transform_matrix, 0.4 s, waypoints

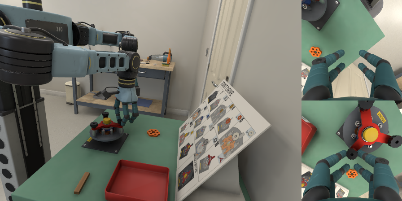R 435 -20 99, 0 0 -100, -74 68 0, 21, tips 19 -18 131, 19 19 131, -19 13 129, -19 -13 129. L 366 177 141, 0 0 -100, -75 66 0, 33, tips 19 24 131, 19 -24 131, -19 -24 131, -19 24 131. Base. Camera 647 -584 403, -20 92 -34, 97 24 9
right matrix: -0.676 -0.737 0.002 0.435 -0.737 0.676 0.001 -0.020 -0.002 -0.001 -1.000 0.099; gripper: 0.021; thumb: 0.019 -0.018 0.131; index: 0.019 0.019 0.131; middle: -0.019 0.013 0.129; ring: -0.019 -0.013 0.129
left matrix: -0.664 -0.748 -0.003 0.366 -0.748 0.664 0.001 0.177 0.001 0.003 -1.000 0.141; gripper: 0.033; thumb: 0.019 0.024 0.131; index: 0.019 -0.024 0.131; middle: -0.019 -0.024 0.131; ring: -0.019 0.024 0.131
base: 0.000 0.000 0.000

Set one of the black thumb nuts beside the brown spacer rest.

right matrix: -0.319 -0.948 0.000 0.427 -0.948 0.319 0.001 -0.016 -0.001 0.000 -1.000 0.100; gripper: 0.005; thumb: 0.019 -0.008 0.128; index: 0.019 0.005 0.126; middle: -0.019 0.005 0.126; ring: -0.019 -0.005 0.126
left matrix: -0.664 -0.748 -0.003 0.366 -0.748 0.664 0.001 0.178 0.001 0.003 -1.000 0.141; thumb: 0.019 0.025 0.131; index: 0.019 -0.025 0.131; middle: -0.019 -0.025 0.131; ring: -0.019 0.025 0.131
